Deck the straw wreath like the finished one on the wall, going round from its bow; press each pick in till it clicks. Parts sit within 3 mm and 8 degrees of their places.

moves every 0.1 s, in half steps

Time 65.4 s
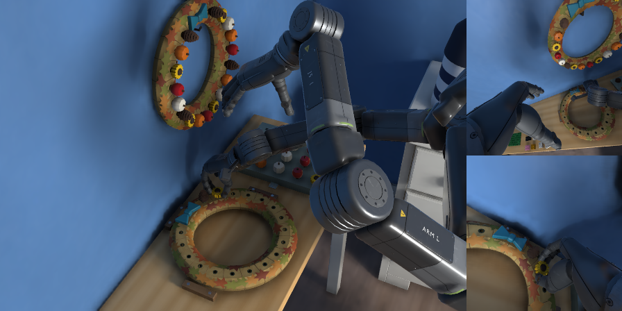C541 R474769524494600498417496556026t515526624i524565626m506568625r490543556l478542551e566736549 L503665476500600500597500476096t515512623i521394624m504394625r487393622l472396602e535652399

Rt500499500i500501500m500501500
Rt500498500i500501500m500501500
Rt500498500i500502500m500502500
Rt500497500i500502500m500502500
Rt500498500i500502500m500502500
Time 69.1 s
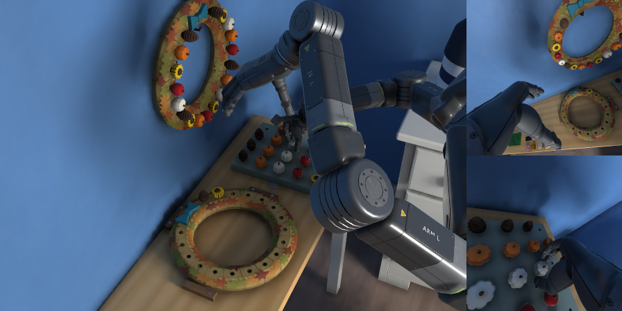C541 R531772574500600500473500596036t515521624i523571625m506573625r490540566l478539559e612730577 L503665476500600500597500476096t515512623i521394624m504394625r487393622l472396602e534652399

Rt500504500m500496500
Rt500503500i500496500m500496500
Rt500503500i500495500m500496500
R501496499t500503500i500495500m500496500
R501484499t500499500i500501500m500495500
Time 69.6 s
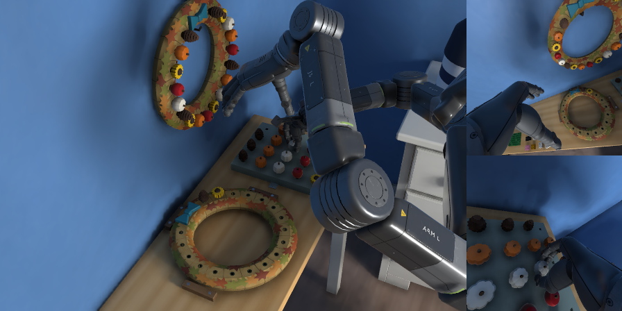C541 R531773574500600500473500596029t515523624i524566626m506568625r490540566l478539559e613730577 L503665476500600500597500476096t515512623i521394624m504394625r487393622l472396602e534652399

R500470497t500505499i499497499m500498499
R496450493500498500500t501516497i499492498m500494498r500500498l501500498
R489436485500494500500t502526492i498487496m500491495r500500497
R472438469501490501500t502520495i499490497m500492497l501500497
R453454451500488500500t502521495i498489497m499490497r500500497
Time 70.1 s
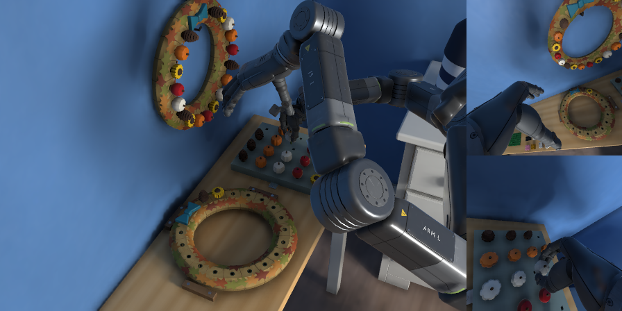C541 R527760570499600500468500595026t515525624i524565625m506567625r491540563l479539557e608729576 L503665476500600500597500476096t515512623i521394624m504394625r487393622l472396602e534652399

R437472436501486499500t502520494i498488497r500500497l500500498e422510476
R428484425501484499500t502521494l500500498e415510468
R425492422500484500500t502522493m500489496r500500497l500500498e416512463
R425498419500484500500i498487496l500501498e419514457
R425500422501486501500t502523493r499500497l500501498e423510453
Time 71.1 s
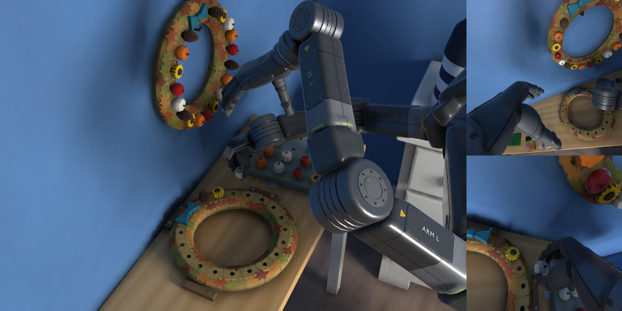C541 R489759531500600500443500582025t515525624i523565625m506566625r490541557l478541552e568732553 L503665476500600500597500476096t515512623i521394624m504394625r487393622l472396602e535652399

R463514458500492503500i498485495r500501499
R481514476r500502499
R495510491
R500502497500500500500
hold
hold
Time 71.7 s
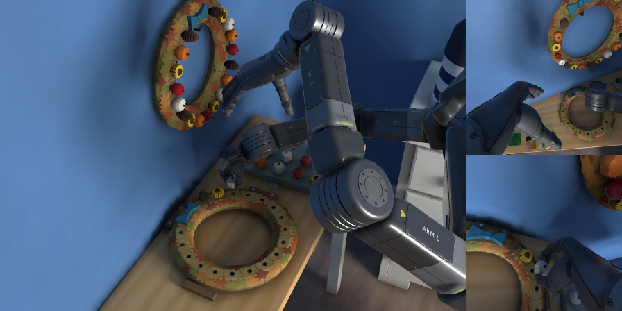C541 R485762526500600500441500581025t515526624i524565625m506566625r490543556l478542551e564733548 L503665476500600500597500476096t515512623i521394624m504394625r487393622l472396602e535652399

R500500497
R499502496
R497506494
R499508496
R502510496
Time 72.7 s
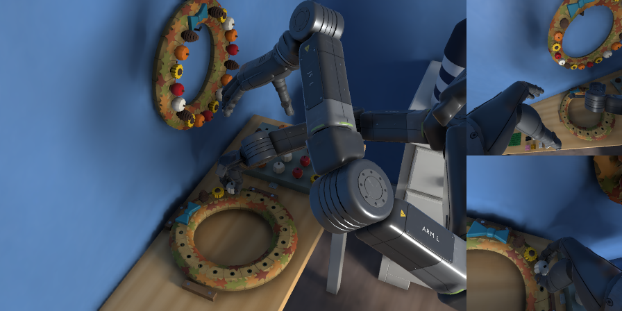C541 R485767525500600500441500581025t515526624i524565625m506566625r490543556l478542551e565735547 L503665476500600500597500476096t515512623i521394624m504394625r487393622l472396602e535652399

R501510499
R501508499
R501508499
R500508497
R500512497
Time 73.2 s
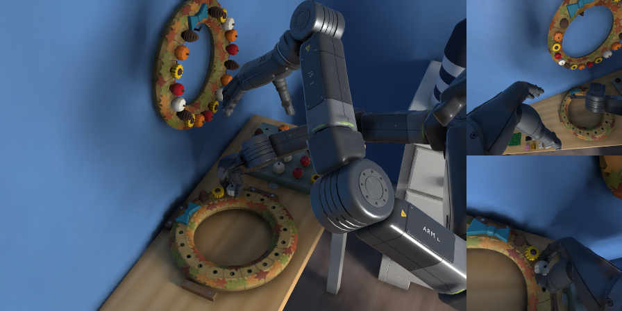C541 R484769526500600500441500581025t515526624i524565625m506566625r490543556l478542551e565737547 L503665476500600500597500476096t515512623i521394624m504394625r487393622l472396602e535652399

R501516499
R501518499
R501498499
Rt504528490
hold
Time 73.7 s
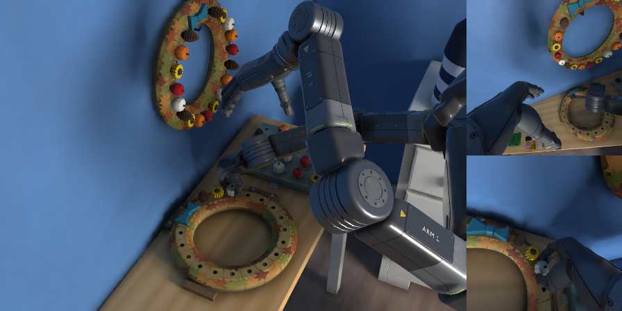C541 R484769526500600500441500581025t514525624i524564625m506566625r490543556l478542551e565737546 L503665476500600500597500476096t515512623i521394624m504394625r487393622l472396602e534652400

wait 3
Rt503519495i499490497m500491497
Rt501504499i500498499m500498499
Rt500499500i500501500m500501500
Rt500499500i499502500m500501500
Rt500499500i499502500m500502500
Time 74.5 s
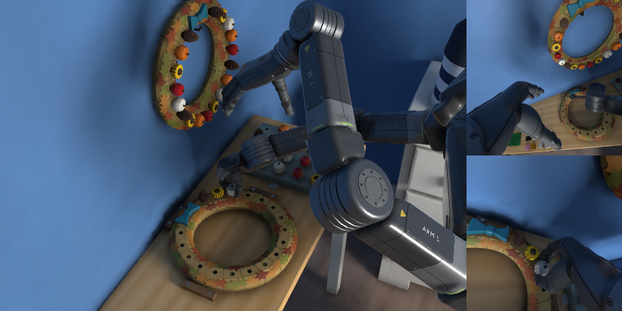C541 R484769526500600500441500581030t515523624i523567625m506568625r490543556l478542551e565737546 L503665476500600500597500476096t515512623i521394624m504394625r487393622l472396602e535652399

Rt500498500i500502500m500502500
Rt500496500i500504500m500504500
hold
Rt500499500i500503500m500502500r500499502l500499501
Rt500501500r500497503l501498505
R501494499t500498500i500504500m500503500r500499505l500499503
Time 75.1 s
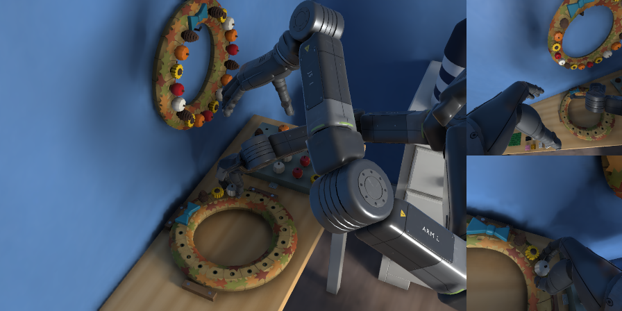C541 R484770525500600500441500581037t514520624i524571625m506572625r490542557l478542551e565737546 L503665476500600500597500476096t515512623i521394624m504394625r487393622l472396602e535652399

R501482499i500504500r500499503l501498506
R503470500r500501505
R508466509500496500500t501499500r500499505
R517470522500490500500r500499505l500500502
R533476549500480500500
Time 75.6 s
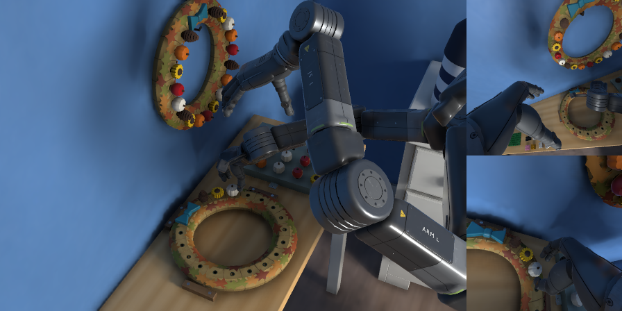C541 R486764528500600500439500579042t515518624i524575625m506575625r490540565l479539558e566735549 L503665476500600500597500476096t515512623i521394624m504394625r487393622l472396602e535652399

R546484569500470500500l500500501
R555492585500464500500e592488582
R559496590500462500500
R560498591500462500500
R559498590500462500500
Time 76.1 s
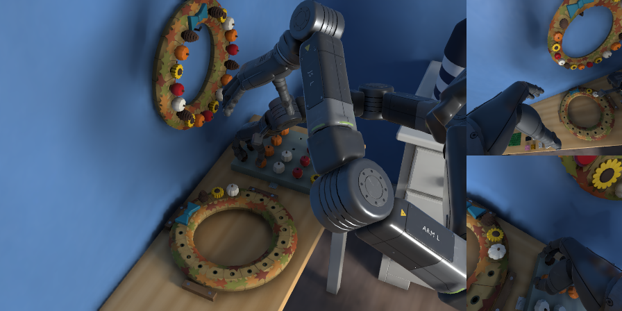C541 R499762550500600500417500556042t515518624i524575625m506575625r490540566l478539559e590732569 L503665476500600500597500476096t515512623i521394624m504394625r487393622l472396602e535652399

R559498590500462500500
R559498590500460500500
R559498590500460500500
R559500590500462500500
R559502590500462500500
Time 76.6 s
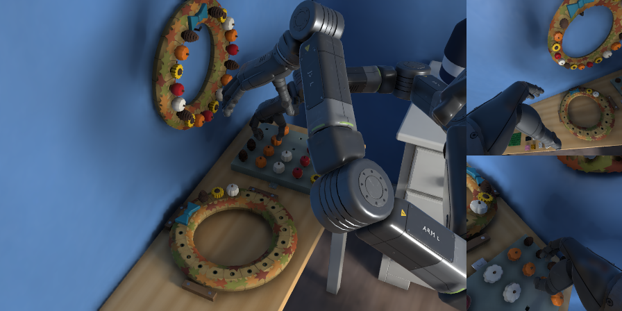C541 R514762574500600500403500524042t515518624i524575625m506575625r490540566l478539559e615723579 L503665476500600500597500476096t515512623i521394624m504394625r487393622l472396602e534652399

R556502587500462500500
R548506575500468500500
R539510559500474500500
R524516532500486500500
R511516512
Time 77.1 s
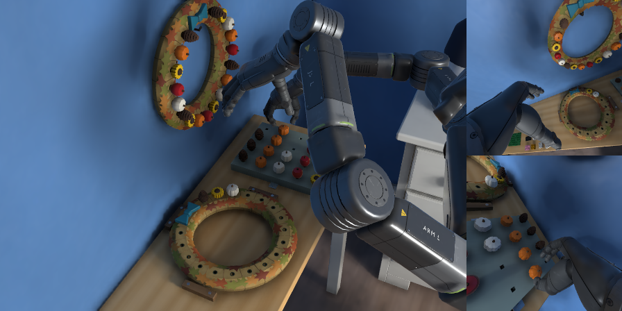C541 R525765592500600500400500499042t515518624i524575625m506575625r490540566l478539559e625718581 L503665476500600500597500476096t515512623i521394624m504394625r487393622l472396602e534652399

R504508502
hold
hold
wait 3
R499496496
hold
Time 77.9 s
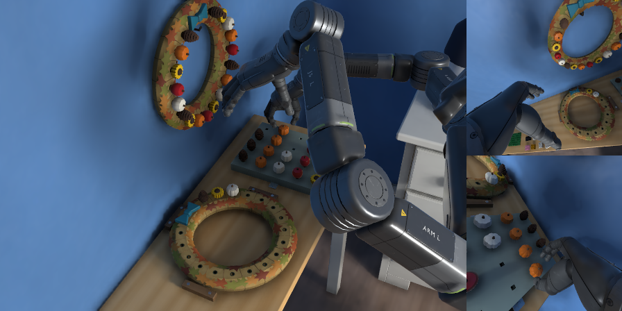C541 R525767593500600500400500499042t515518624i524575625m506575625r490540566l478539559e625718581 L503665476500600500597500476096t515512623i521394624m504394625r487393622l472396602e534652399

hold
hold
R503502497
R503510497
R503520497
R501524499t500503500i500497500m500497500
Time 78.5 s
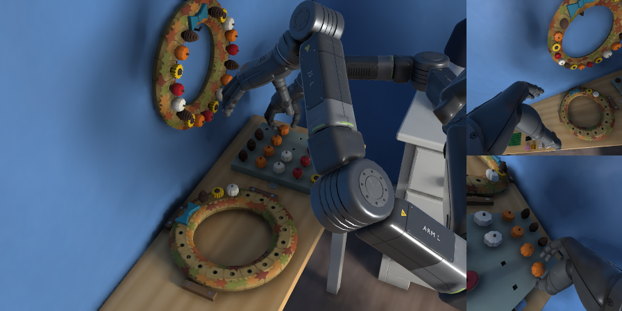C541 R525770593500600500400500499042t515518624i524575625m506575625r490540566l478539559e626719581 L503665476500600500597500476096t515512623i521394624m504394625r487393622l472396602e534652399

R501520499t500505500i500495500m500495500e500500500
R501514499i500495500m500495500
R501504499t500504500i500495500m500495500
Rt500504500i500495500m500495500
Rt500504500i500495500m500495500
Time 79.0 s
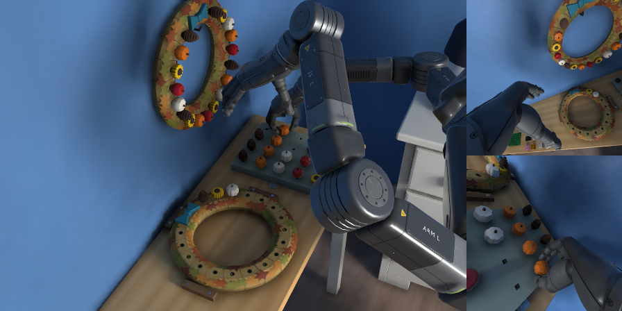C541 R525773593500600500400500499030t515523624i524568626m506568626r490540566l478539559e625719581 L503665476500600500597500476096t515512623i521394624m504394625r487393622l472396602e534652399

Rt500499500i500495500m500499500
R501484499t500506499i500498500m500497499
R500470497500498500500t501518496i499493498m500492497r500500497l501500498
R499450493500494500500t502528491i498489496m499488495
R497438484500490500500t503529490i498487495m499486494r500500497l501500497
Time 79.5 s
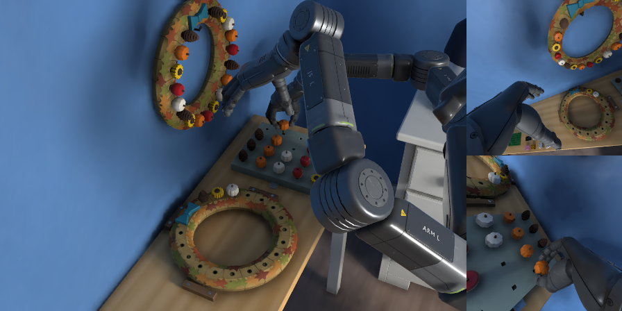C541 R525766592500600500400500496026t515526624i524566625m506567625r490540564l479539558e625718581 L503665476500600500597500476096t515512623i521394624m504394625r487393622l472396602e534652399

R486438464500482500500t503529490i498485495m499484494r500500497l501500497
R475448439500474500500r500500497
R465466419500470500500r500500497l500500498
R460480407500468500500r500500497l500500498
R457490401500466500500
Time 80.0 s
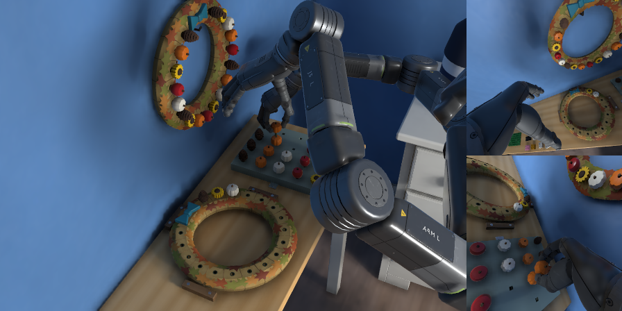C541 R517757574500600500404500471026t515526624i524566625m506567626r491540560l479539554e617720580 L503665476500600500597500476096t515512623i521394624m504394625r487393622l472396602e534652399

R457494401500466500500i498486496r500501497l500501498
R457496401500466500500e438518485
R457496399500466500500
R457496401500468500500r499501499l500501499
R457498401499466501500
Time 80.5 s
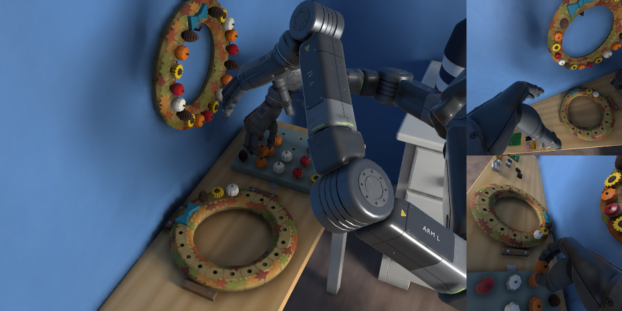C541 R507756550500600500416500446026t515526624i524566625m506567626r490541557l479540552e600726575 L503665476500600500597500476096t515512623i521394624m504394625r487393622l472396602e534652399

R457500401499466501500
R459504403500468500500r500501499l500501499
R464510412500470500500
R469516426501474501500
R481522452501484501500
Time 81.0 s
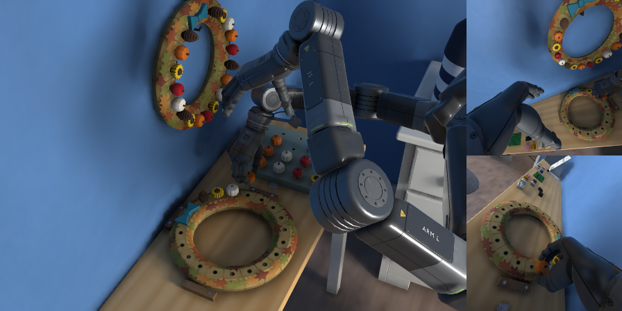C541 R496760525500600500436500423026t515526624i524566625m506567626r490542556l478542551e582730565 L503665476500600500597500476096t515512623i521394624m504394625r487393622l472396602e535652399

R491522475499494501500
hold
R500504497500500500500
R501498499
hold
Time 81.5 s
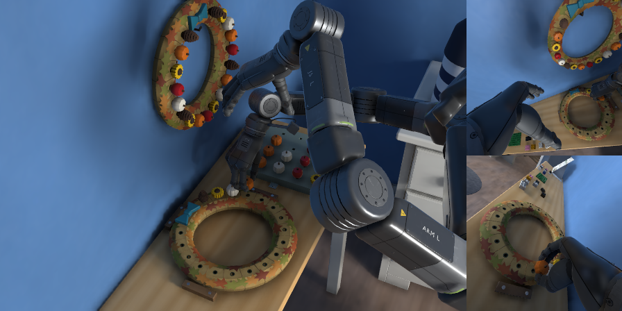C541 R495762524500600500437500422026t515526624i524566625m506567626r490542556l478542551e581732563 L503665476500600500597500476096t515512623i521394624m504394625r487393622l472396602e535652399

hold
R501500499
R501506499
R501508499
R503508497
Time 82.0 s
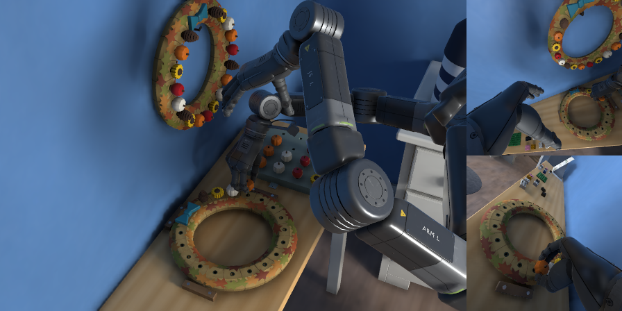C541 R496764524500600500437500422026t515526624i524566625m506567626r490542556l478542551e581732563 L503665476500600500597500476096t515512623i521394624m504394625r487393622l472396602e535652399

R503508497
R501510499
R501510499e500498500
R500510497
R501510499
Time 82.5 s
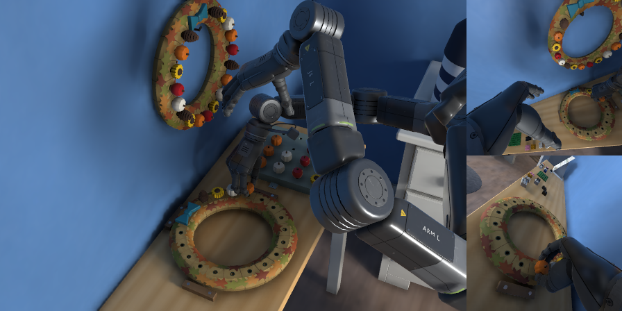C541 R496767524500600500437500422026t515526624i524566625m506567626r490542556l478542551e582733564 L503665476500600500597500476096t515512623i521394624m504394625r487393622l472396602e535652399

R501510499
R501508499
R501508499
R502510496
R503510497
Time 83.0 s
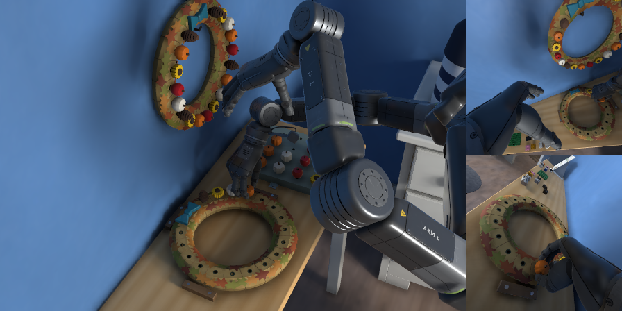C541 R496769524500600500437500422025t515526624i524566625m506567626r490542556l478542551e582734563 L503665476500600500597500476096t515512623i521394624m504394625r487393622l472396602e535652399

R501514499
R501516499
R501498499500500500500
hold
hold
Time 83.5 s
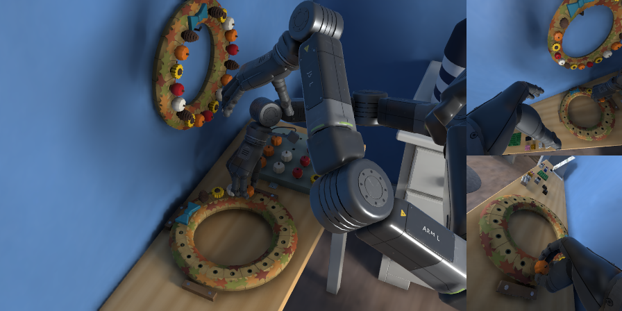C541 R495770524499600499437499422025t515526624i524566625m506566626r490542556l478542551e582734563 L503665476500600500597500476096t515512623i521394624m504394625r487393622l472396602e534652399

hold
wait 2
Rt503527491m500486494r500501500
R501500499501500499500t501513497i499493498m500493498
Rt500499500i500501500m499500500r500499500
Rm499501500r500499500
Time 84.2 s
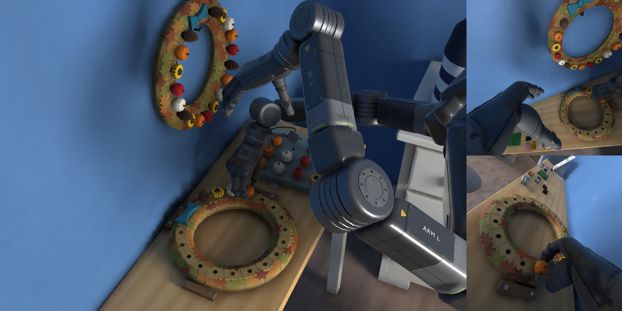C541 R495770524500600500437500422026t515525624i524566625m507567626r490543556l478542551e582734563 L503665476500600500597500476096t515512623i521394624m504394625r487393622l472396602e535652399

Rt500499500i500502500m500502500
Rt500499500i500502500m500502500
Rt500497500i500503500m500503500
Rt500496500i500504500m500504500r500498502l500499501
Rt500498500m500503500r500499506l501498505
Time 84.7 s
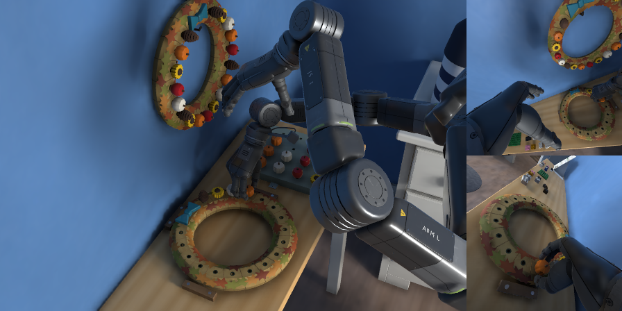C541 R496770524500600500437500422035t515521624i524570626m506571626r490541556l478542551e582734563 L503665476500600500597500476096t515512623i521394624m504394625r487393622l472396602e535652399

Rr500499505l500499504
Rt500501500r500500504l500499503
R503490497t500498500i500503500m500503499r500500502l501498503
R503478497r500500502l501498503
R506468500r500500502
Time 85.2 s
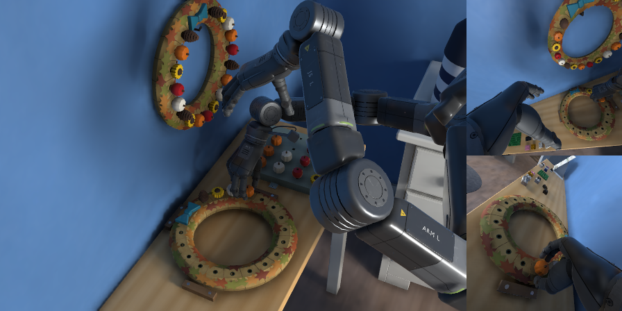C541 R496768524500600500437500422040t515519624i524574626m506575625r490540563l479538557e582734563 L503665476500600500597500476096t515512623i521394624m504394625r487393622l472396602e535652399

R511466503500502500500t500501500i500499500m500499500r500500502l500500502
R530470513500506500500t500501500r500500502
R555476526500512500500r500500502
R576486537500516500500l500501501
R587492543500518500500
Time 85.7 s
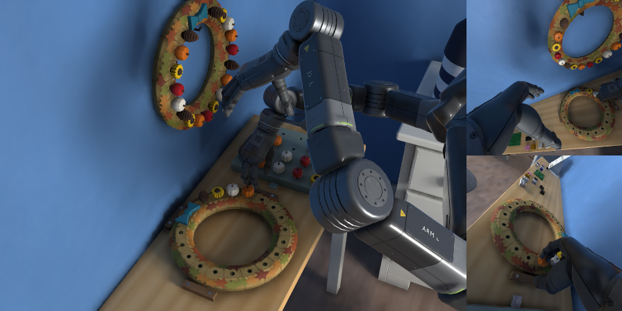C541 R504762528500600500432500426039t515520624i524573626m506574625r490540566l479538559e593731570 L503665476500600500597500476096t515512623i521394624m504394625r487393622l472396602e535652399

R594498545499520499500
R594500545499520499500
R583504539500518500500
R570508534501514499500
R547514522501508499500
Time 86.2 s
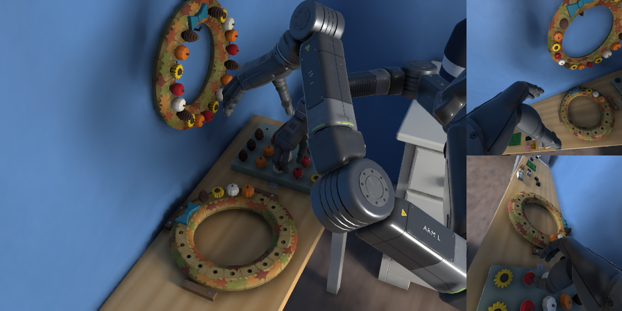C541 R527763540499600500421499439039t515520624i524573626m506574625r490540566l479539560e620723580 L503665476500600500597500476096t515512623i521394624m504394625r487393622l472396602e534652399

R525516510499504499500
R510512502
hold
hold
R500498497
hold
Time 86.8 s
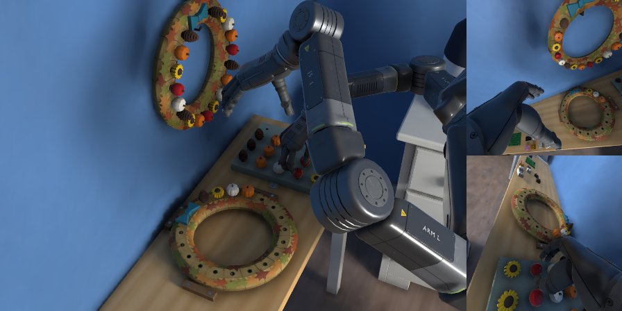C541 R531766543500600500419500441039t515520624i524573626m506574625r490540566l479539560e624721580 L503665476500600500597500476096t515512623i521394624m504394625r487393622l472396602e534652399

R500502497
R501506499
R501516499
R501524499i500499500
R500524497t500505500i500494500m500495500
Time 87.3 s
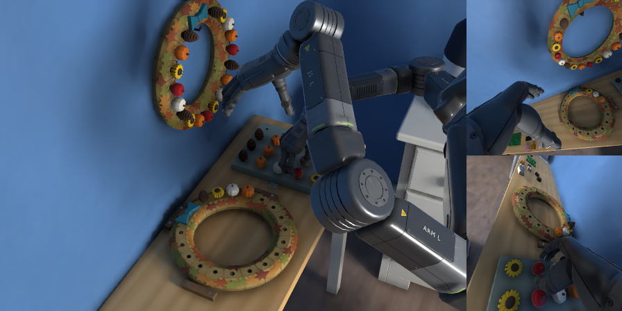C541 R531769543500600500419500441039t515520624i524573626m506574625r490540566l479539560e624722580 L503665476500600500597500476096t515512623i521394624m504394625r487393622l472396602e534652399

R500518497
R501510499t500505500i500494500
Rt500504500i500494500m500495500
Rt500504500i500494500
R500496497t500504500i500494500m501495500
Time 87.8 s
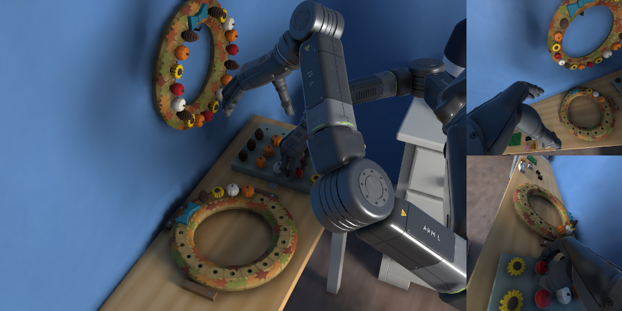C541 R531772543500600500419500441026t515525625i524565626m506567625r490540566l479539560e624723580 L503665476500600500597500476096t515512623i521394624m504394625r487393622l472396602e534652399

R500488497t500499500i499499499m501495500
R500476497t500507498i499495498m500498499
R496458496t502519495i498491497m499494497r500500498l500500498e494486503
R492442491t503528491i498487496m499491495r500500497l501500497
R474442475t502522494i498489497m500492497
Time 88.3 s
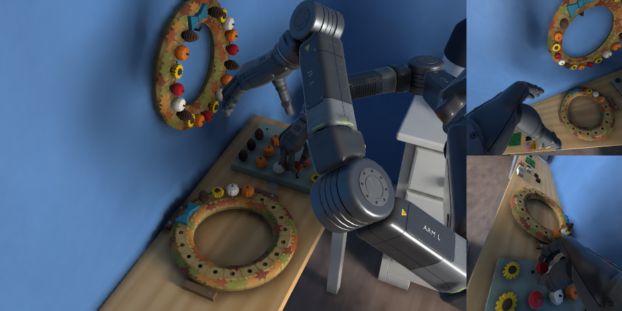C541 R530765542500600500419500441022t515527624i524563625m506565625r490540564l479539558e622721580 L503665476500600500597500476096t515512623i521394624m504394625r487393622l472396602e534651399

R449454452r500500497l501501497
R428470435t502520494r500500497
R419486428l500500498
R420498426r500500497l500500498
R429504432501500501500t502522493i498488496m499491496l500500498
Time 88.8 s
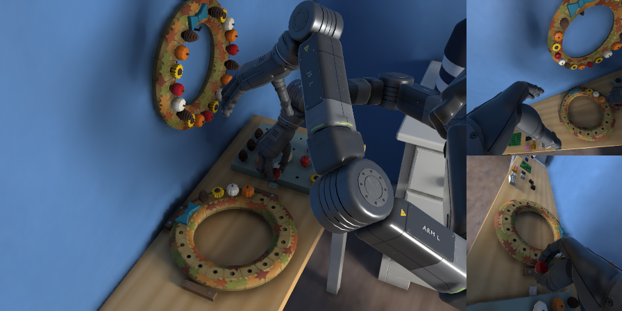C541 R512759526501600499419500441022t515527624i524563626m506565625r491540560l479540554e599730573 L503665476500600500597500476096t515512623i521394624m504394625r487393622l472396602e534652399

R446510449t502524492i498486496m499489496r500501497l500501498
R468514470t503527491i498485495m499488495l500501498
R488512487t503528490i498484495
R497504494m500488495r499501499
Rr499501499l500501499
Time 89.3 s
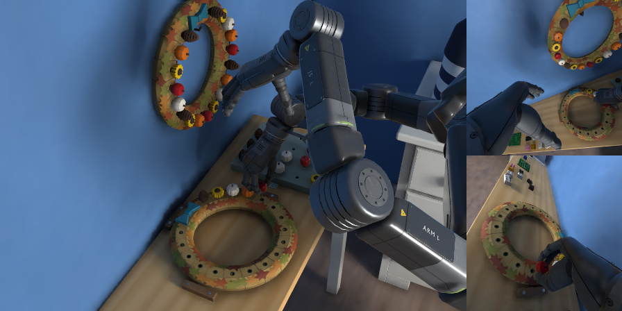C541 R504762519500600500419500441021t515527624i525563626m505565625r490541557l479541552e590733568 L503665476500600500597500476096t515512623i521394624m504394625r487393622l472396602e535651399

hold
Rt503524492i497487496m500490496r500501499
R503500497t502520494i497489496m500492497
R506504497r500501499
R506506497r500501499
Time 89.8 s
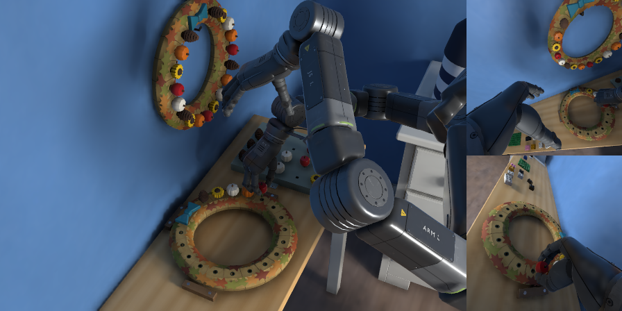C541 R505763519500600500419500441022t515527624i524563626m506565625r490542556l478542551e590733568 L503665476500600500597500476096t515512623i521394624m504394625r487393622l472396602e535651399

R504508496
R502510496
R500510497
R501508499
R501508499
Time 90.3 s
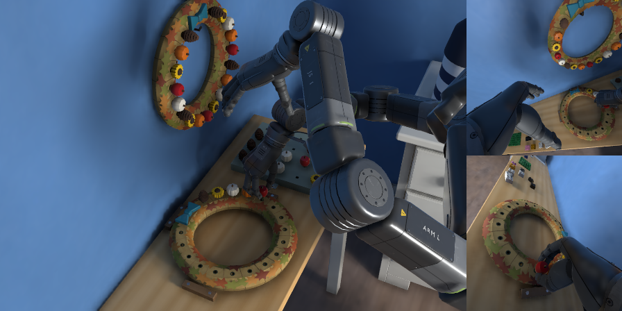C541 R505766519500600500419500441022t515527624i524563626m506565625r490543556l478542551e591734568 L503665476500600500597500476096t515512623i521394624m504394625r487393622l472396602e534651399

R501510499
R501510499
R501510499
R500508497
R500508497
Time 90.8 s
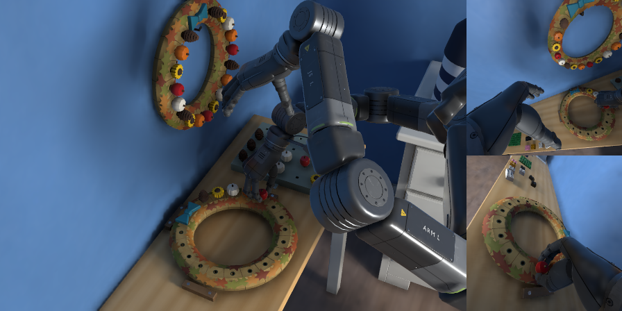C541 R505769519500600500419500441022t515527624i524563626m506565625r490543556l478542551e591735568 L503665476500600500597500476096t515512623i521394624m504394625r487393622l472396602e534651399

R503508497
R503512497t502521493m500491496
R501516499t503524492i498487496m500490496
R501520499t503527490i498486495m500489495
R499498499500500500500t504529490i498485495m500488496
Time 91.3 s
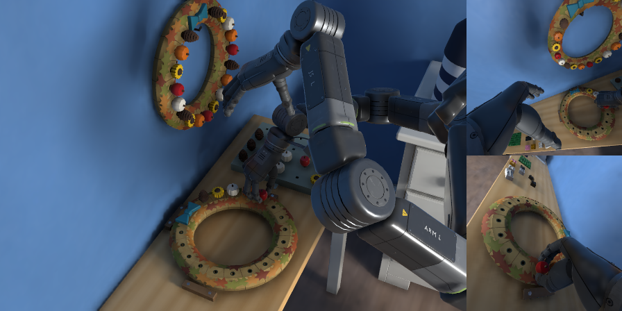C541 R505769519499600500419499441021t515527624i524562625m506564624r490543556l478542551e592736568 L503665476500600500597500476096t515512623i521394624m504394625r487393622l472396602e534651399

R501498499
Ri497486495
hold
R503500497
hold
R503500497501500499500t503527490m499489495
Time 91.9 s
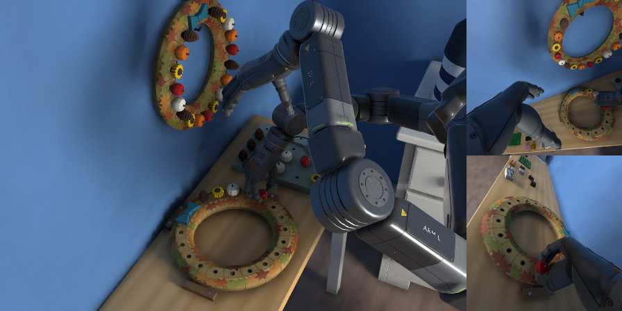C541 R505769519499600500419499441022t515527624i524562625m507564625r490543556l478542551e592736568 L503665476500600500597500476096t515512623i521394624m504394625r487393622l472396602e534651399

Rt501514497i499493498m499495498
Rt500499500i500499500m501500500
R503500497i500501500m501501500
Rt500498500i500502500m501501500
Rt500498500i500502500m500502500
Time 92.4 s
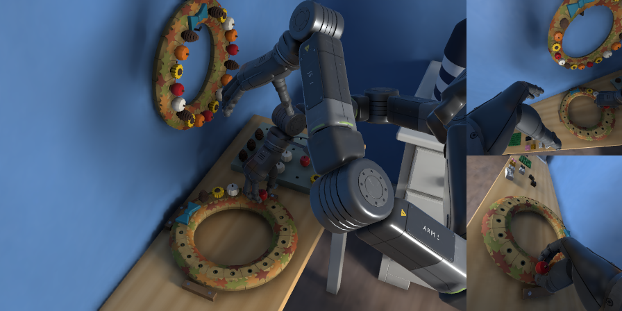C541 R505769519500600500419500441025t515525624i524564626m507566625r490543556l478542551e591736568 L503665476500600500597500476096t515512623i521394624m504394625r487393622l472396602e534651399

Rt500497500i500503500m500503500
Ri499506500m500505500r500499502l500499501
Rt500499500i499505500r500498506l501498505
Rm499501500r500499505l500498504
Rr500499503l501498504
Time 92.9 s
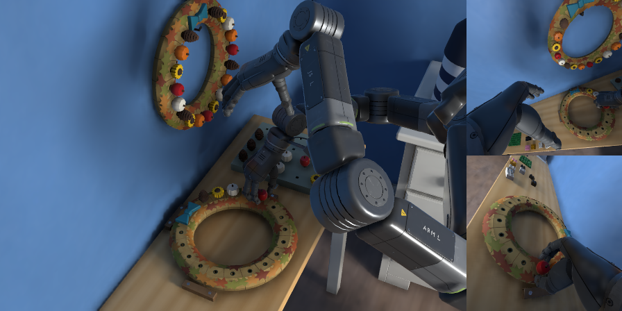C541 R505770519500600500419500441034t515522624i524571626m507571625r490541560l479540555e592736568 L503665476500600500597500476096t515512623i521394624m504394625r487393622l472396602e534651399

R501488499t500498500i500503500m500502500r500498503l500499504
R501476499m500503500r500498503
R501468504r500499503
R501466516500502500500t501500500i500500499m500500501r500500502l500500502
R502470541500506500500m500499500
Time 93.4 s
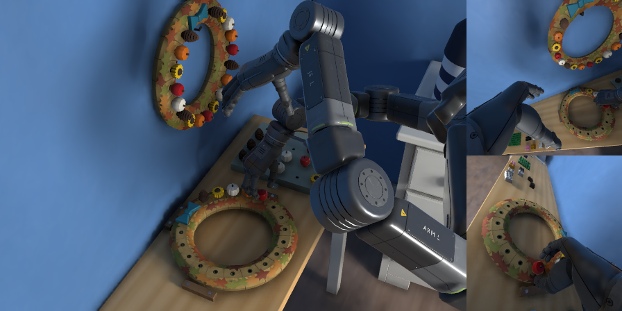C541 R505764520500600500419500442038t515521624i524573626m506573625r490539564l478539559e591734568 L503665476500600500597500476096t515512623i521394624m504394625r487393622l472396602e535651399

R503478570500510500500r500501501
R505488592500514500500r500501501
R506494605500516500500i500500501
R505496608500516500500
R504498609500516500500
